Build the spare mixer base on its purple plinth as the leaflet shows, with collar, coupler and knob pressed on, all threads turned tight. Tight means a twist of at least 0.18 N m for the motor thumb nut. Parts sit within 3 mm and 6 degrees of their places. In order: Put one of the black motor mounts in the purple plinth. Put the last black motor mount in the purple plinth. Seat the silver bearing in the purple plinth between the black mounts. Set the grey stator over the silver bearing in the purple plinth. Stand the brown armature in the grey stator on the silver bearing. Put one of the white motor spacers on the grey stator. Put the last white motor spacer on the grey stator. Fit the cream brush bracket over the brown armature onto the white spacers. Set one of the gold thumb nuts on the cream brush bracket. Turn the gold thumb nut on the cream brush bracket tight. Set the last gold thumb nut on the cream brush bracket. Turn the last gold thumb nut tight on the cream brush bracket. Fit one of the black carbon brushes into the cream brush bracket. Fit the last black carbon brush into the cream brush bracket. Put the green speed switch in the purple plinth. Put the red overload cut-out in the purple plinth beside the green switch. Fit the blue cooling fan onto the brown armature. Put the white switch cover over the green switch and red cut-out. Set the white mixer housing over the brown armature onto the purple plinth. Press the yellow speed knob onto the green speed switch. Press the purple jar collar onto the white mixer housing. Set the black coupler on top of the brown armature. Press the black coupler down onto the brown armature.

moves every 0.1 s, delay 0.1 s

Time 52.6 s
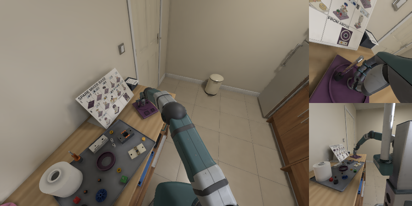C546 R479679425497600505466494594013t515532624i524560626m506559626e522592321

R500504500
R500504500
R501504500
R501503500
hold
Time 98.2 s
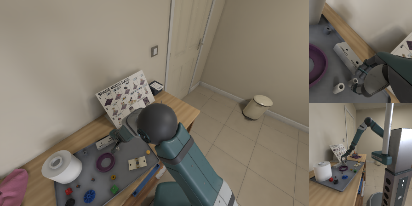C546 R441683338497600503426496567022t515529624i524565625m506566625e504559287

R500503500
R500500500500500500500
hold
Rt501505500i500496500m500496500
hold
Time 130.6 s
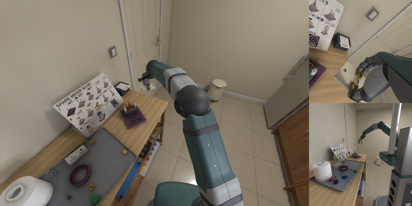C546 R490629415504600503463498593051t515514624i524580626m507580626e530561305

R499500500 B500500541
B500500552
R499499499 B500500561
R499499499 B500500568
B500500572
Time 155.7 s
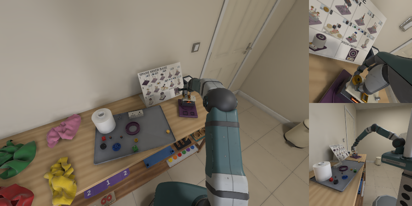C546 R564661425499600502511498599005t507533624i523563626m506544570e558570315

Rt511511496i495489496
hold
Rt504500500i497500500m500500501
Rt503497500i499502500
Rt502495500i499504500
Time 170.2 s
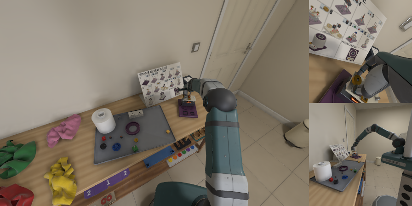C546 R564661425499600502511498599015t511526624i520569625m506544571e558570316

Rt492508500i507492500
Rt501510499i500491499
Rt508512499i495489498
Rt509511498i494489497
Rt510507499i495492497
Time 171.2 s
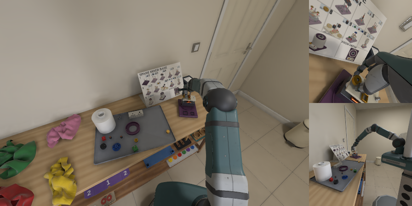C546 R564661425499600502511498599004t505534624i525562626m506544571e558570316

Rt512511496i495490496
R500500499t511512496
hold
Rt504499500i498501500
Rt503496500i498504500
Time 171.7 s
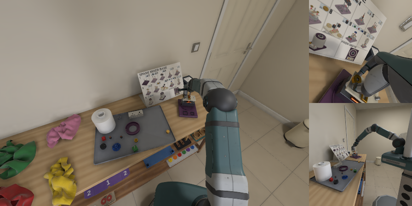C546 R564661425499600502511498599009t516530624i516565626m506544571e558570316

Rt500496500
R500500500t495498500i505501500
Rt487502500i511498500
Rt484506500i514494500
Rt489508500i511493500
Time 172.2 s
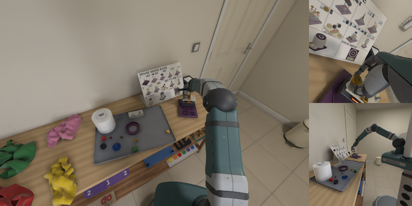C546 R564661425499600502511498599013t507528625i523568626m506544571e558570316

Rt497509499i503492499
Rt505511499i496490498
Rt509511499i494488497
Rt510507500i495492498
Rt510506499i495492497
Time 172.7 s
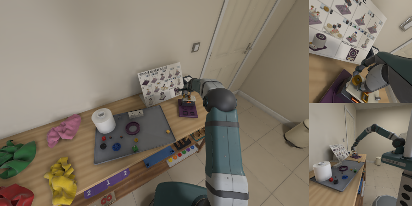C546 R564661425499600502511498599000t502537624i528559625m506544571e558570316

Rt511507499i495492497
Rt511507497i495492496
Rt511508497i494492496
Rt511509496i493491496
Rt511510497i494490497
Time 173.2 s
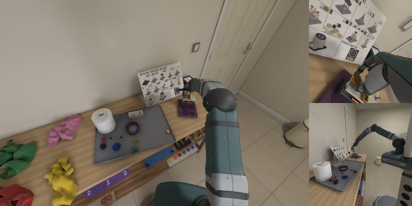C546 R564661425499600502511498599006t509532624i522563626m506544571e558570316

Ri496489497
Rt508512496
Rt503499500i498501500
Rt502496500i499504500
Rt501495500i499504500
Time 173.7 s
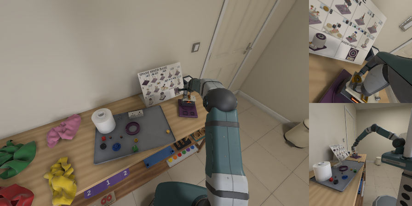C546 R564661425499600502511498599010t516530625i515566626m506544571e558570316

Rt497497500i503503500
Rt490500500i509500500
Rt485505500i514496500
Rt486507499i513493499
Rt493508499i506492499
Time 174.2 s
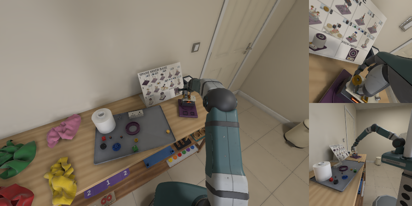C546 R564661425499600502511498599011t504529625i527566626m506544571e558570316

Rt502510499i498490498
Rt508512499i494488497
Rt510508500i494491498
Rt510506500
Rt510506499i495493497
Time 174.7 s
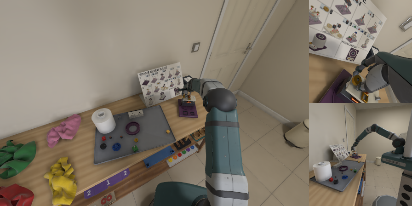C546 R564661425499600502511498599000t503536624i528559626m506544571e558570316

Rt510507498i495492497
Rt511508497i494492496
Rt512508497i494491496
Rt512509497i494491497
Rt511511497i495489497
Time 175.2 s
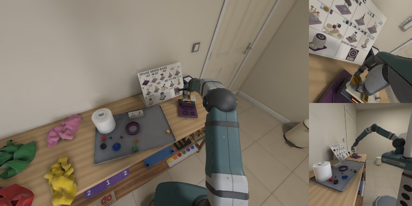C546 R564661425499600502511498599007t509532624i521563626m506544571e558570316

Rt509512496
Rt504500500i497500500
Rt503498499i499502499
Rt502496499i499504499
Rt499497499i500503499
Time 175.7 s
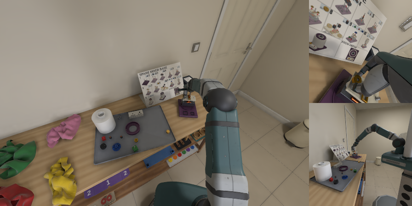C546 R564661425499600502511498599011t516529624i515567626m506544571e558570316

Rt492498500i506501500
Rt486502500i512497500
Rt485506500i514494500
Rt490508500i509493500
Rt499509500i502492499
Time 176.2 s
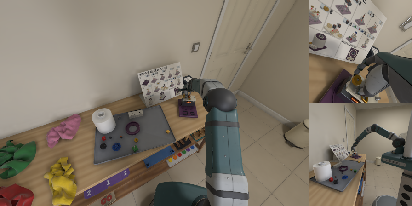C546 R564661425499600502511498599011t503529624i527566625m506544571e558570316

Rt507511499i496489498
Rt510512499i494488497
Rt510507500i495491498
Rt510507499i495492497
Rt510507498i494492497
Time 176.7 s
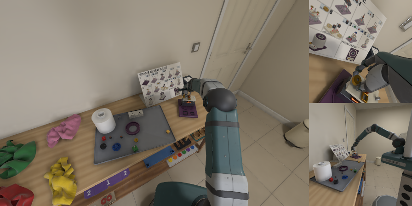C546 R564661425499600502511498599001t503536625i528560626m506544571e558570316

Rt511507497i494492496
Rt512508497i494491496
Rt512509497i494491496
Rt512510497i494490497
Rt511512497
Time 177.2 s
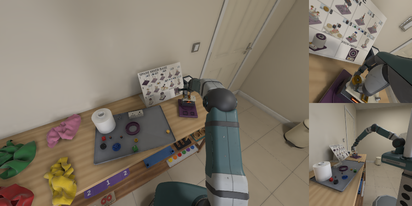C546 R564661425499600502511498599008t510531624i520564626m506544571e558570316

Rt509513496
Rt504499500i498500500
Rt502496500i499503500
Ri499504499
Rt496498499i504502499
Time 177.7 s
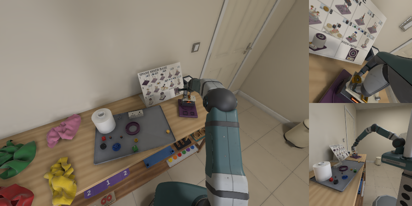C546 R564661425499600502511498599013t517528625i515568626m506544571e558570316

Rt488501500i510499500
Rt484505499i514495500
Rt487507500i512493500
Rt496508500i505492500
Rt504510499i497490498
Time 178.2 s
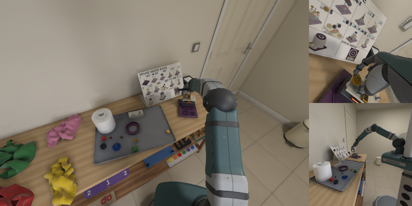C546 R564661425499600502511498599007t500532624i530563625m506544571e558570316

Rt509512499i493488497
Rt510507499i494492497
hold
Rt510507498i496492497
Rt510508498i495492497
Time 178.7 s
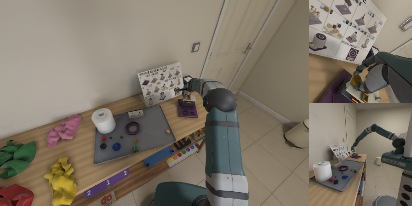C546 R564661425499600502511498599002t504535624i527560625m506544571e558570316

Rt510508498i494492497
Rt511509497i494491496
Rt511510496i494490496
Rt510511496
Rt509512496i498489497
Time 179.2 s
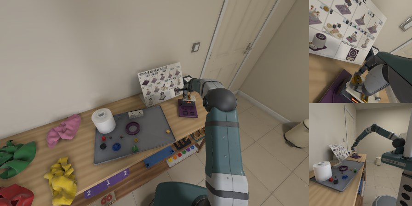C546 R564661425499600502511498599008t512531624i518564626m506544571e558570316

Rt504500500i498501500
Rt502497500i498503500
Rt502495500i499504500
R500500500t498496500i502503500
Rt491499500i508501500
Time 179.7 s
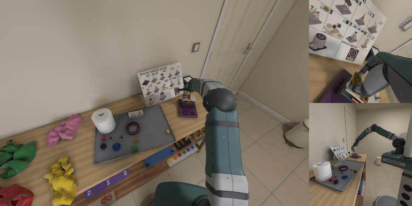C546 R564661425499600502511498599014t517527624i515568626m506544571e558570316

Rt485504500i513497500
Rt485507500i513493500
Rt492508499i507492499
Rt501510499i500491498
Rt508512499i495489498
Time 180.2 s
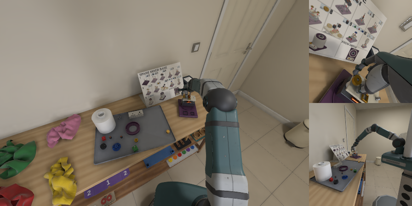C546 R564661425499600502511498599006t500532624i530562626m506544571e558570316

Rt509511498i494489497
Rt510507499i495492498
Ri495492497
Rt510507499i494493497
Rt511507498i494492497
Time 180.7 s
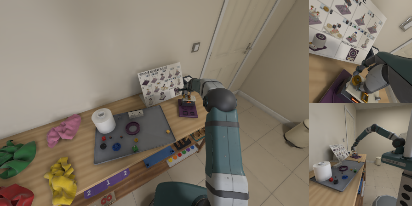C546 R564661425499600502511498599002t504535624i527560626m506544571e558570316

Rt512508497i494492496
Rt512509496i494491496
Rt512511496i495490496
Ri497489497
hold
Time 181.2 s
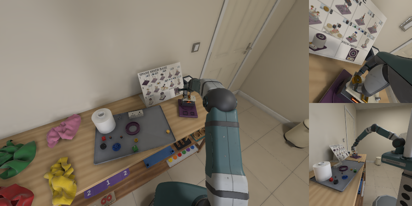C546 R564661425499600502511498599008t512531624i518564625m506544571e558570316

Rt503499500i498502500
Rt502496500i498504500
Rt500496500i499504500
Rt494498500i505502500
Rt488501500i512498500
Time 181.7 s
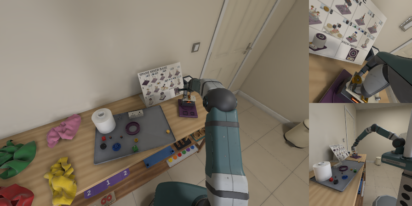C546 R564661425499600502511498599014t516527624i515569626m506544571e558570316

Rt485506500i514494500
Rt489508500i510493500
Rt497509499i503492499
Rt505511499i496490498
Rt509512498i494488496
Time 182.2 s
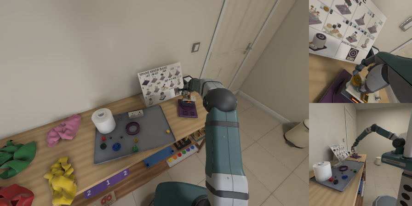C546 R564661425499600502511498599002t501535624i530560625m506544571e558570316

Rt510507499i495491497
Rt510507499
Rt510507499i495492497
Rt511507498i494492497
Rt512508497i493492496
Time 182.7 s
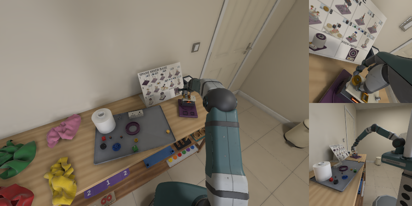C546 R564661425499600502511498599003t504535624i526561626m506544571e558570316

Rt512509497i493491496
Rt512510496i494490496
Rt511512497i496489497
Rt510513496
Rt505500500i499500500
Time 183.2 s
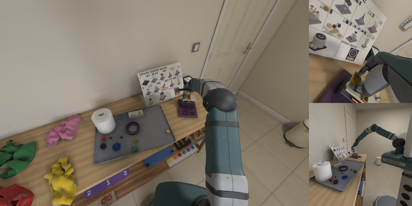C546 R564661425499600502511498599009t514530625i516565626m506544571e558570316

Rt502497500i499503500
R500500500t500496500i499504500
Rt497497499i503502499
Rt490500500i509500500
Rt485504500i513496500
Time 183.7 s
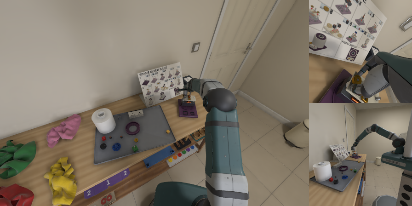C546 R564661425499600502511498599015t515527624i517569625m506544571e558570316

Rt486507500i513493500
Rt493508499i506492499
Rt503510499i499490498
Rt508512499i494489497
Rt510508500
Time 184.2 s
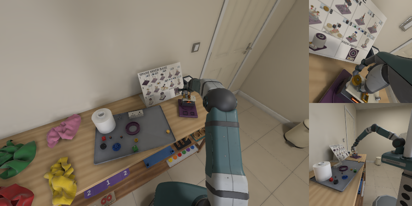C546 R564661425499600502511498599000t502536624i529559625m506544571e558570316

Ri495492498
Rt510506499i495492498
Rt510507498i494492497
Rt511508497i494492496
Rt511509497i494491496
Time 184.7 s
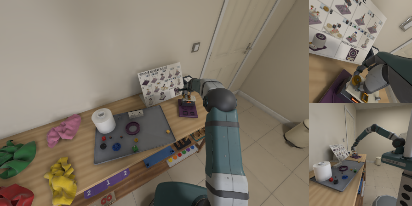C546 R564661425499600502511498599004t506534625i524561626m506544571e558570316

Rt511510496i494491496
Rt510511496
Rt509512496
Rt504500500i498500500
Rt503497500i498503501
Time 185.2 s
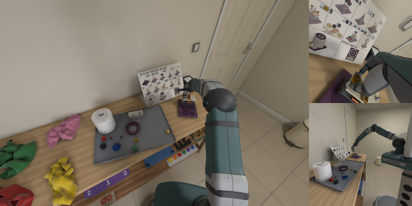C546 R564661425499600502511498599008t515531624i516564625m506544571e558570316

Rt502495499i498504500
Rt499496500i500503500
Rt492499500i506501500
Rt486503500i512498500
Rt485507500i514494500
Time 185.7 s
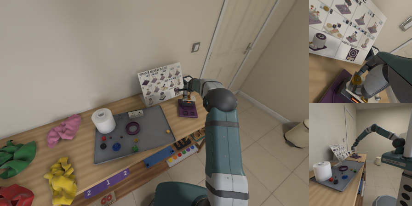C546 R564661425499600502511498599015t512526624i519568626m506544571e558570316

Rt490508500i509493500
Rt499509500i502491499
Rt507511499i496489497
Rt510512498i494488496
Rt510507499i495492497
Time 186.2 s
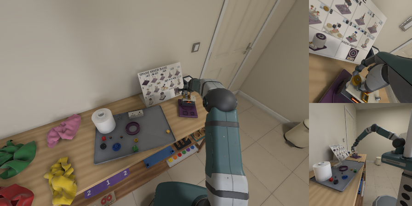C546 R564661425499600502511498599000t502536624i529559625m506544571e558570316

Ri495492497
Rt510506498i495492497
Rt510507498i494492497
Rt511508498i494492497
Rt512509497i494491496
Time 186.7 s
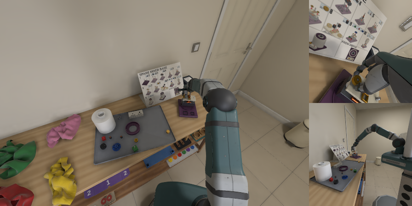C546 R564661425499600502511498599004t506534624i525561626m506544571e558570316

Ri494491496
Rt510511496
Ri497489497
Rt503499500i498501500
Rt502496500i500504500
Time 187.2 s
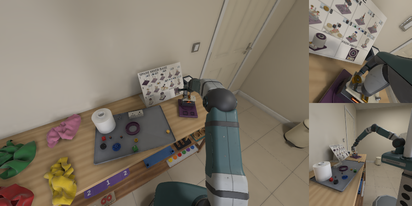C546 R564661425499600502511498599009t514530624i516565626m506544571e558570316

Rt500496500i501504500
R500500500t496498500i505502500
Rt490501500i510499500
Rt487505500i513495500
Rt489507500i510494500
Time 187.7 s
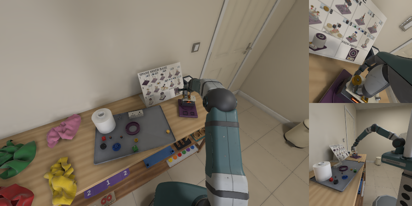C546 R564661425499600502511498599014t507527625i524568626m506544571e558570316

Rt496508499i503492499
Rt504511499i496490498
Rt509512498i494488497
Rt510508500i495491498
Ri496492498
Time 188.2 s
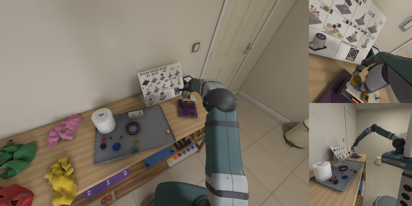C546 R564661425499600502511498599000t502536624i528559625m506544571e558570316

Rt509507499i496492497
Ri496492497
Ri496492497
Rt509507499i496492497
hold
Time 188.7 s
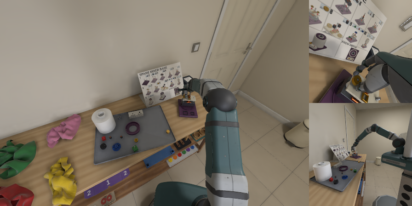C546 R564661425499600502511498599002t504535625i527560626m506544571e558570316

Rt509508498
hold
Rt507510498i497490497
Rt503505499i499495498
Rt499499500i502502499
Rt498496500i503504500
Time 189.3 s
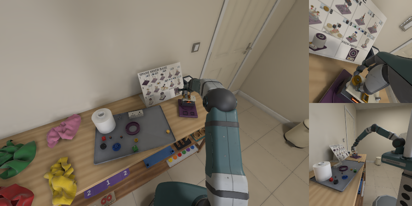C546 R564661425499600502511498599003t504534624i526561626m506544571e558570316

Rt501495500i500505500
Rt505494500i494505500
Rt510495500i490505500
Rt511497500i490503500
Rt499500500i501499500
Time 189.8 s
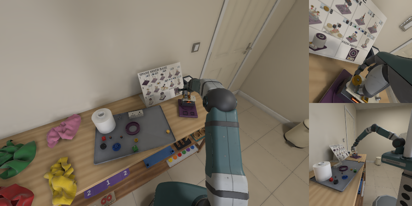C546 R564661425499600502511498599012t506528624i524567625m506544571e558570316

Rt502499500i498500500m500500503
Rt503498500i497500500m500499503
Rt504505500i495500500
Rt502505500i498496500m500500501
Ri499495500
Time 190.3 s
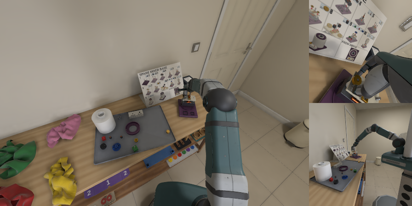C546 R564661425499600502511498599014t515527624i516569625m506543574e558570316

Rt500499500i500495500
Rt500503499i500497499
Rt501508498i501494498m500500498
Ri501494498m500500497
Rt501506499i501495499m500500497
Rt500505499m500500497
Rm500500497
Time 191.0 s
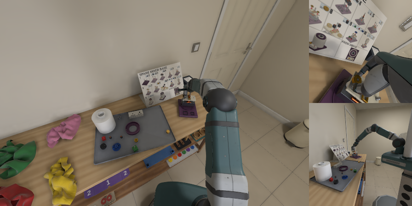C546 R564661425499600502511498599010t515530624i515566625m506544571e558570316

Rm500500497
hold
Rm500500497
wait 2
Rt500506498m500501499
Ri500494498m500501499
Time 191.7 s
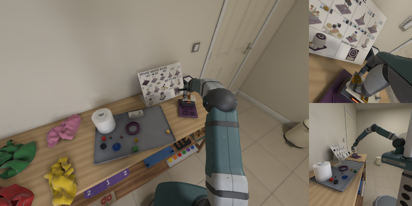C546 R564661425499600502511498599011t515530624i515566625m507545565e558570316

hold
Rt500507499m500500499
Ri501494499
Rm500500499
Rt500507498
Ri501493498m500500499
Rt501511497i502489497m500500501
R500500500t500502499i500498499m500500502
Rt500495500i500505500m500500503
Rt497496500i503505500m500500503
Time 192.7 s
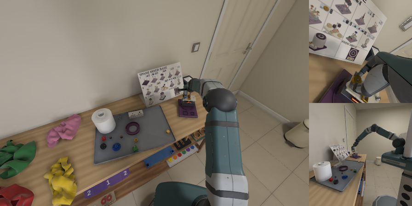C546 R564661425499600502511498599011t515529624i515566625m507545565e558570316

Rt491498500i508502500
Rt486503500i513497500m500500502
Rt486507500i513493500m500500502
Rt492508500i507492500
Rt501510500i500491499
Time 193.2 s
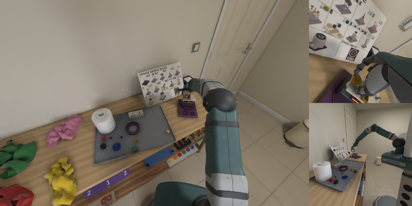C546 R564661425499600502511498599012t501529624i529566625m507545568e558570316

Rt508512500i494489498m500500501
Rt510511499i494489497
Rt510506500i495492498
Rt510506499i495493497m500500501
Rt511506498i495493497
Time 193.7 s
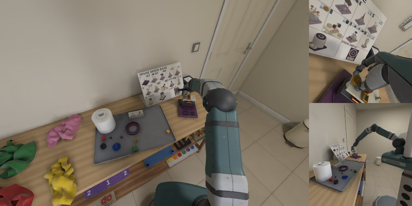C546 R564661425499600502511498599002t502536625i527560626m507545570e558570316

Rt511507498i494493497
Rt512508497i494492497
Rt513509497i494491497
Rt512510497i495490497
Rt510511497i496490497
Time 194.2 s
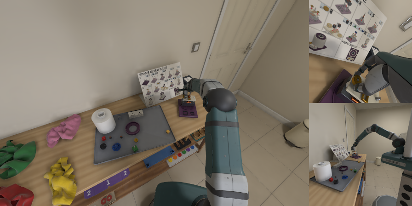C546 R564662425499600502511498599008t511531625i519564626m507545571e558570316

hold
Rt503498500i498503500
Rt502495500i499506500
Rt500495500
Rt493497500i505502500
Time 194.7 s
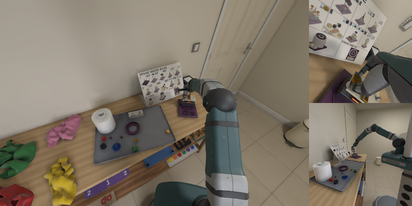C546 R564661425499600502511498599014t517528625i515569626m507545571e558570316

Rt487502500i512498500
Rt484506500i515494500
Rt489508499i511492499
Rt497509499i503492499
Rt505511499i496490498
